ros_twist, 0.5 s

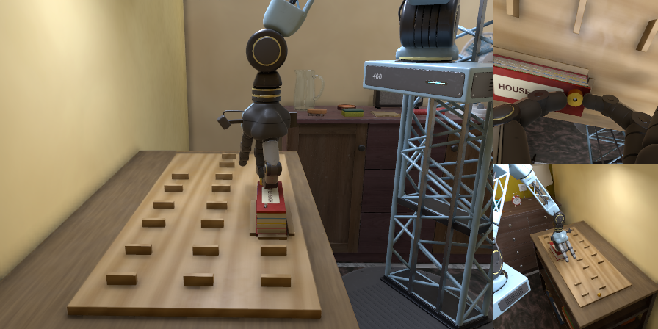R 615 112 71, 0 0 -100, -26 -96 0, 20, tips 0 -24 158, 30 125 157, 0 19 160, -30 125 157. Base. Camera 1014 879 367, -40 -87 -28, -91 42 0

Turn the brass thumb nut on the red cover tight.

twist: {linear: {x: 0.000, y: 0.000, z: 0.001}, angular: {x: 0.00, y: 0.00, z: -0.33}}
gripper: {position: 0.000}
thumb: {thumb_x: 0.000, thumb_y: 0.039, thumb_z: -0.021}
index: {index_x: 0.000, index_y: -0.026, index_z: 0.020}
middle: {middle_x: 0.000, middle_y: -0.058, middle_z: -0.036}
ring: {ring_x: 0.000, ring_y: -0.027, ring_z: 0.022}
cmd_vel: {linear: {x: 0.000, y: 0.000}, angular: {z: 0.000}}
